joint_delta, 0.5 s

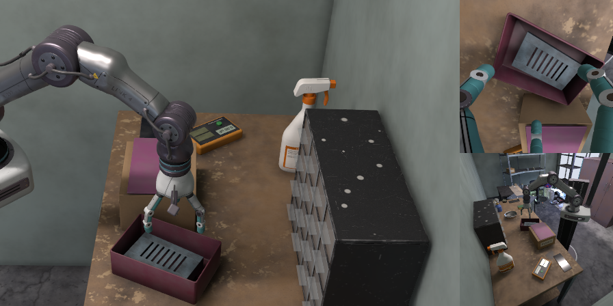R joints 64 45 76 58 -169, 252 -401 163, 0 -1 -100, -25 97 -1, 103, tips 0 -59 124, 50 29 124, -50 29 123. Torso joints 705. Camera -407 -1090 1056, 61 51 -61, 68 -73 6

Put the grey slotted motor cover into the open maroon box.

done
